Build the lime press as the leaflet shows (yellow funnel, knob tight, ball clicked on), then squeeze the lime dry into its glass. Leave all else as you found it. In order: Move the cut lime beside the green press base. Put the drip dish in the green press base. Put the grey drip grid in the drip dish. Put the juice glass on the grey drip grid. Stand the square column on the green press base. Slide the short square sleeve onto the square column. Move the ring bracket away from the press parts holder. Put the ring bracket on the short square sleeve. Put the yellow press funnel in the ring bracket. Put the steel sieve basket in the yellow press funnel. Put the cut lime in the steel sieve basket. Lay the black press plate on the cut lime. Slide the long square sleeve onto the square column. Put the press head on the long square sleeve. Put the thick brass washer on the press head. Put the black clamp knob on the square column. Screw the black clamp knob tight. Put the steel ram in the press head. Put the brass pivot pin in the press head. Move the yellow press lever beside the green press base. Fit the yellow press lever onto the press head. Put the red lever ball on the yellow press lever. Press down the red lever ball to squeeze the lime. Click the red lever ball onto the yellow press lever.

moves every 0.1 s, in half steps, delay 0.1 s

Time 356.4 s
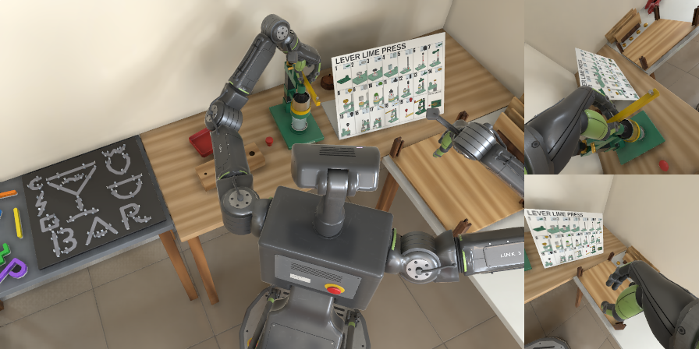C556 R610735433480597515561500579030t515524624i524570625m507569625r490541566l478539560e659717359 L527754516494600494405493471007t515465625i523442625m506443624r490457556l478458551e465749472

L498496498t500500501i500500501m501500500
Lt500502500i500498500m500498500
Lt500504500i500496500m500496500
Lt500511499i500489500m500489500r500501502l500501501
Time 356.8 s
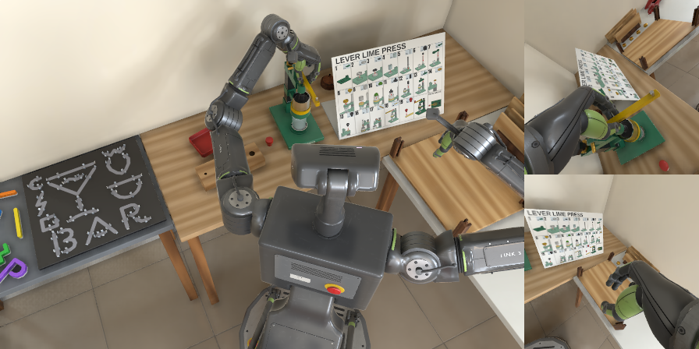C556 R610735433480597515561500579030t515524624i524570625m507569625r490541566l478539560e659717359 L527754516494600494405493471011t515467625i523441625m506441625r490457556l478458551e465749472

L500490498t500522498i500478500m500478500r500503503l500501503
L500462498t500520499i500480500m500479500r500502506l500501503
L496438494502496500500r500501504l501502506
L474456466502484500500e465484492
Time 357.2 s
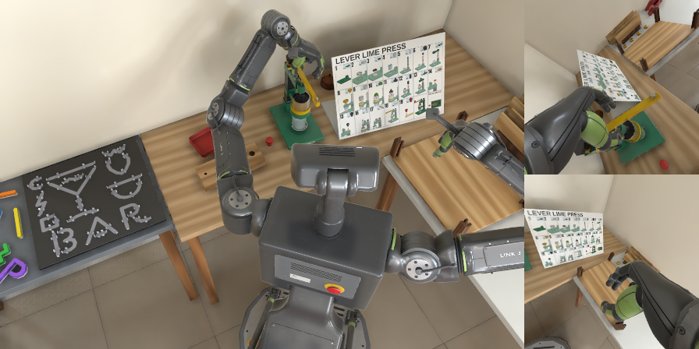C556 R610735433480597515561500579030t515524624i524570625m507569625r490541566l478539560e659717359 L528749517494600494405493471052t515487624i524419625m506420625r490460560l478460554e467746472

L447492436502470500500r500500502l500500503
L430516423504464498500r500500502l500500502
L430528423502462498500r500500502
L435544434502462498500r500500502
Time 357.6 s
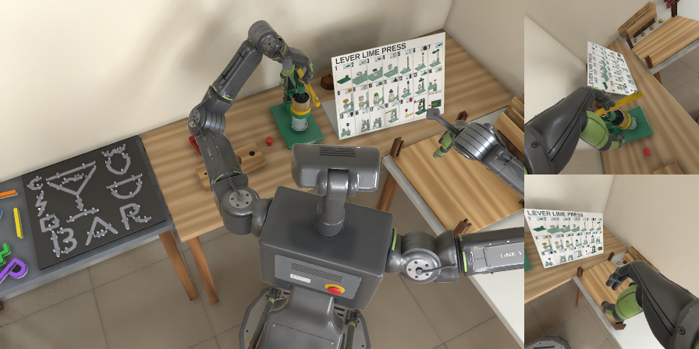C556 R610735433480597515561500579030t515524624i524570625m507569625r490541566l478539560e659717358 L517748503496600496414495450058t515490624i524417625m506417625r490460563l478461558e453748469

L442560450502464500500r500500502
L454578475502466500500r500500502
L466592496502468498500
L473600516500472498500
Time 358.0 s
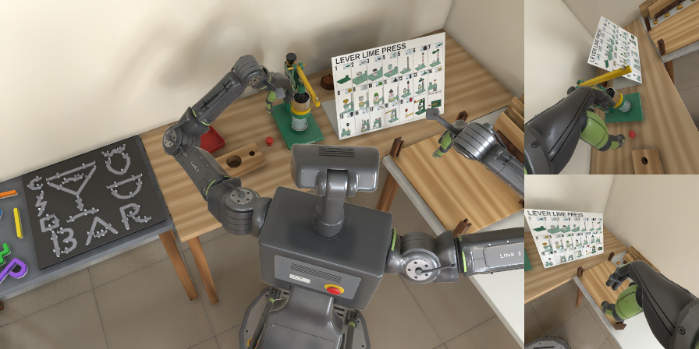C556 R610735433480597515561500579030t515524624i524570625m507569625r490541566l478539560e659717359 L505762495498600498430497429058t515490624i524417625m506417625r490460565l478461559e434757458

L480600525500476500500
L484600529502476500500
L486598531502476500500
L486594529502478500500
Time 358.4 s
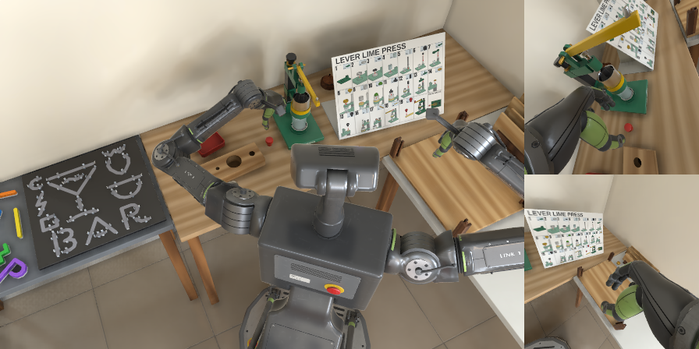C556 R610735433480597515561500579030t515524624i524570625m507569625r490541566l478539560e659717359 L501785501499600498445498416058t515490624i524417625m506417625r490460566l478461559e426765449

L486588527504480498500
L487568521502484498500
L493542513502488500500
L498520506
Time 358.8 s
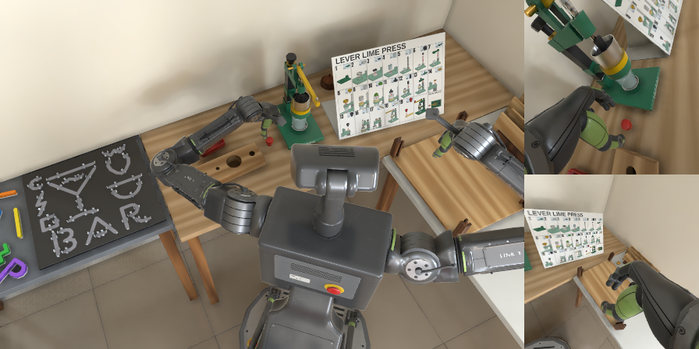C556 R610735433480597515561500579030t515524624i524570625m507569625r490541566l478539560e659717359 L498802506500600499457500410058t515490624i524417625m506417625r490460566l478461559e424771445

hold
L500498498
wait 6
L502498500
hold
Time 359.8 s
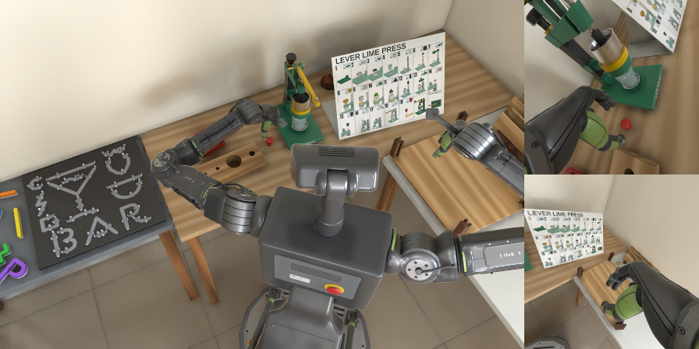C556 R610735433480597515561500579030t515524624i524570625m507569625r490541566l478539560e659717359 L498804506500600500459500409058t515490624i524417625m506417625r490460566l478461559e424772444

hold
hold
L498514500t500494500i500505500m500505500e496496498
L498532500498500500500
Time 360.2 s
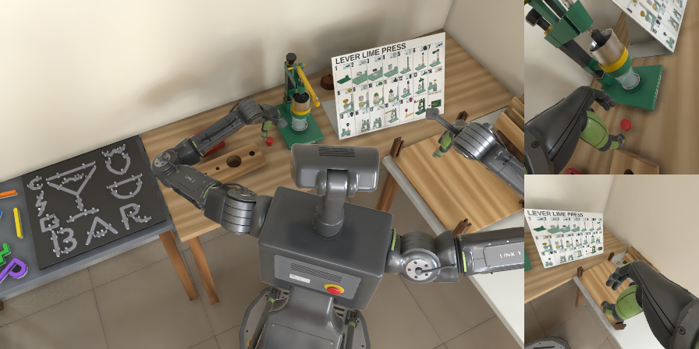C556 R610735433480597515561500579030t515524624i524570625m507569625r490541566l478539560e659717359 L498805507500600500458500409058t515490624i524417625m506417625r490460566l478461559e425772445

L496538502i500505500
L498538502t500496500i500505500m500504500
L500536500t500496500i500505500m500504500
L500532500t500496500i500505500m500504500
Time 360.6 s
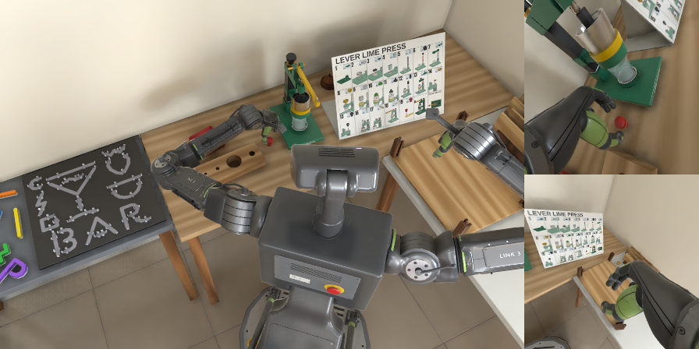C556 R610735433480597515561500579030t515524624i524570625m507569625r490541566l478539560e659718359 L498813507500600499458499409045t515484624i524424625m506423625r490460566l478461559e424774444

L500526498t500496500i500504500m500504500
L500518498t500496500i500504500m500504500
Lt500496500i500504500m500504500
Lt500496500i500504500m500504500
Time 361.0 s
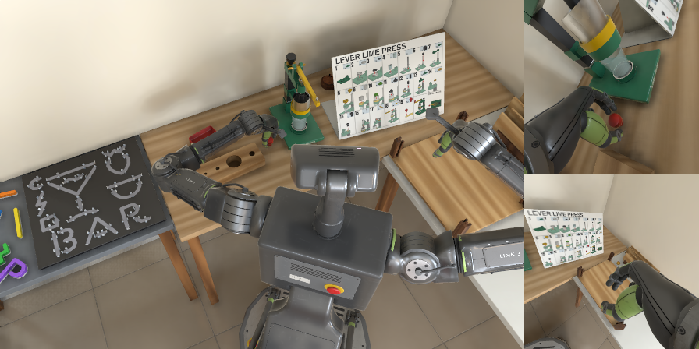C556 R610735433480597515561500579030t515524624i524570625m507569625r490541566l478539560e659718359 L498819507500600499458499409035t515479624i524430625m506428625r490460566l478461559e424776442

Lt500496500i500504500m500504500
Lt500496500i500504500m500504500
Lt500496500i500504500m500504500
Lt500496500i500504500m500504500
Lt500501500i501500500m500504500
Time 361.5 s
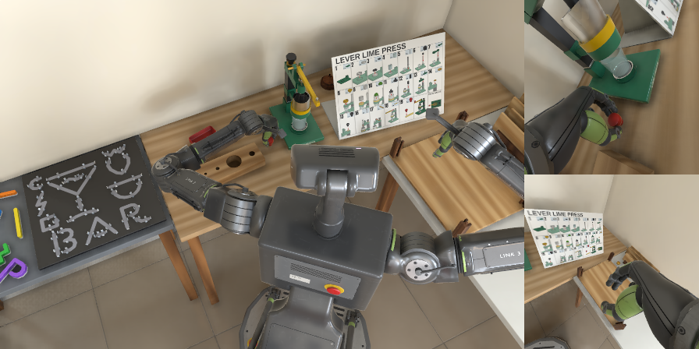C556 R610735433480597515561500579030t515524624i524570625m507569625r490541566l478539560e659718359 L498819507500600499458499409025t515474624i524435625m506434625r490460566l478461559e424776442

Lt500494498i500502499m500502499
Lt501486496i499505498m500504498r500500497l501499498
Lt501485496i499506498
L500494498t501488497m500505498r500500497l501500497
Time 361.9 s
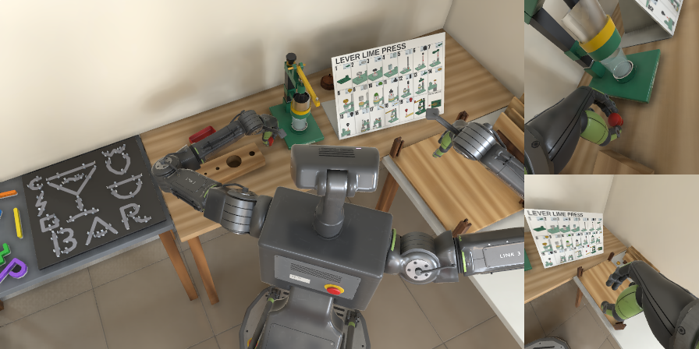C556 R610735433480597515561500579030t515524624i524570625m507569625r490541566l478539560e659718359 L498819507500600499458499409022t515473624i524436625m506435625r490460564l479460558e424776442

L500472498r500500497l500500498
L502444496t501488498m500506498l500500498
L507426481500502500500t501487497i499506499r500500497l500500498
L514418465500506500500r500500497l500499498
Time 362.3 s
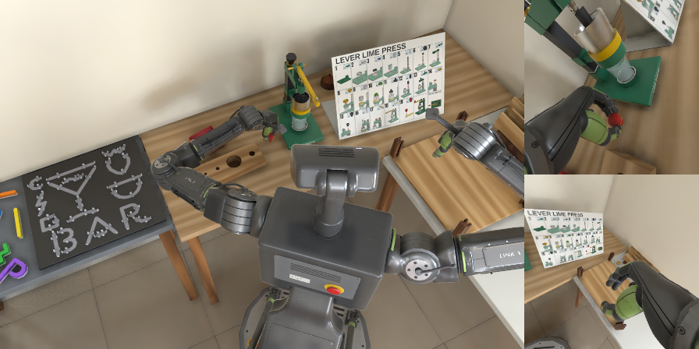C556 R610735433480597515561500579030t515524624i524570625m507569625r490541566l478539560e659718359 L498811506500600499458499409022t515472624i524436625m507435625r490460561l479460555e424774443

L519414453500508500500i499507498l500499498
L522414444500508500500t501485496i498508498m499508497r500499498l500499498
L522414442500508500500t501483495i498509497r500499498l500499498
L524416444500508502500
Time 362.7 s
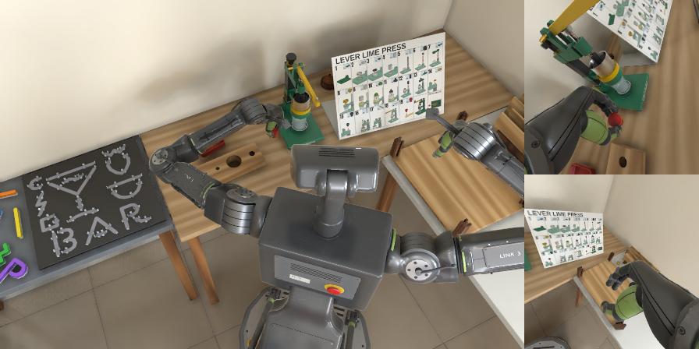C556 R610735433480597515561500579030t515524624i524570625m507569625r490541566l478539560e659718359 L502792496500600500453500412022t515472624i524436625m506435625r490459558l478459553e424769446

L527414450500508502500t502482495i499510497m500509497r499499499
L531412456500510500500l500500499
L538410467500510500500
L545410479500510500500r500498499e558458554
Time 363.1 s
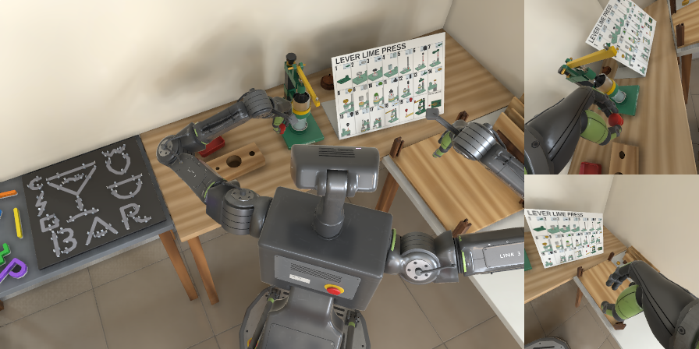C556 R610735433480597515561500579030t515524624i524570625m507569625r490541566l478539560e659718359 L509773486500600501448500415020t515472624i524437625m506435625r490458557l478458551e430764453

L552414496500510500500e555436548
L557416512502512502500e551422541
L560420524502512502500e559432538
L560426530502510500500e566446531
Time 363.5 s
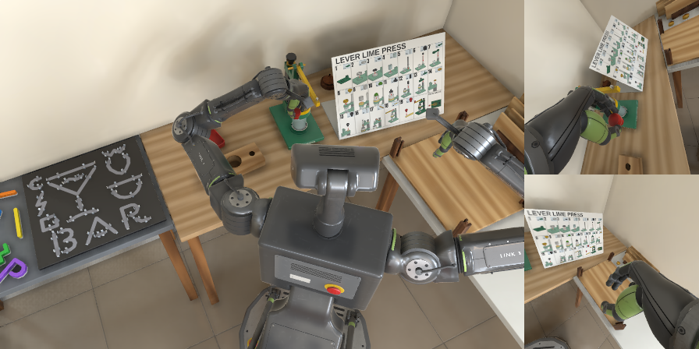C556 R610735433480597515561500579030t515524624i524570625m507569625r490541566l478539560e659717359 L521754486499600502441501419020t515472624i524437625m506435625r490457556l478459551e442751464

L561430534502510498500e560440522
L556440532502508500500e551444514
L538470521502506500500e537472509
L519504509
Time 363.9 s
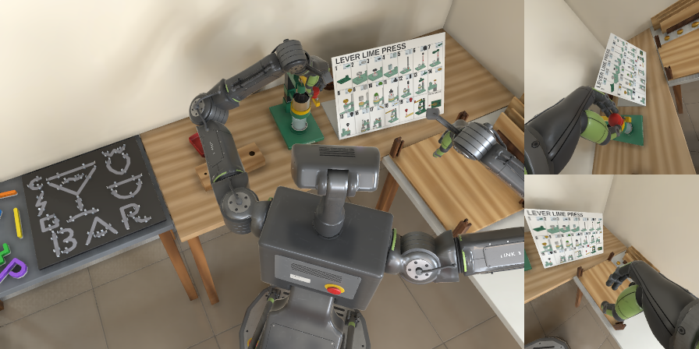C556 R610735433480597515561500579030t515524624i524570625m507569625r490541566l478539560e659717359 L534741494498600502435501424020t515472624i524437625m506435625r490457556l478459551e456738469

L504512504
L498504500502500498500
hold
hold
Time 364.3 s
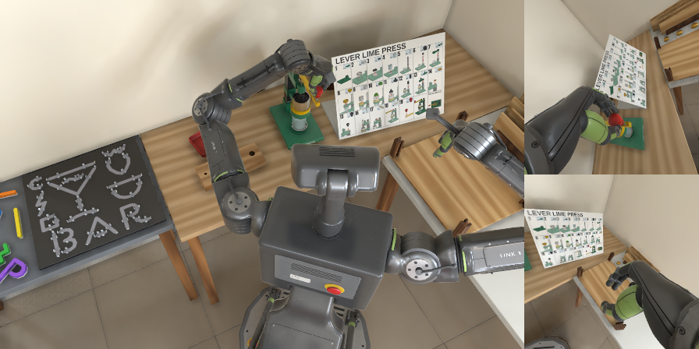C556 R610735433480597515561500579030t515524624i524570625m507569625r490541566l478539560e659717359 L535742495499600503435502424020t515472624i524437625m506435625r490457556l478459551e458738470

hold
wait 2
L496498498
hold
hold
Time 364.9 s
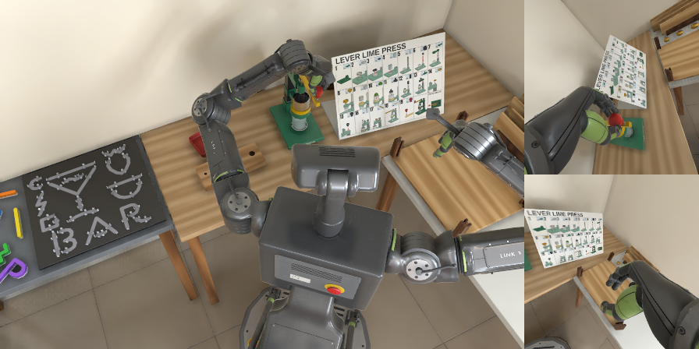C556 R610735433480597515561500579030t515524624i524570625m507569625r490541566l478539560e659717359 L535742495499600503435502424020t515472624i524437625m506435625r490457556l478459551e458738470

hold
L500500496500500504500
L500504496501500508500
L500504496501500508500
L500506498501500508500
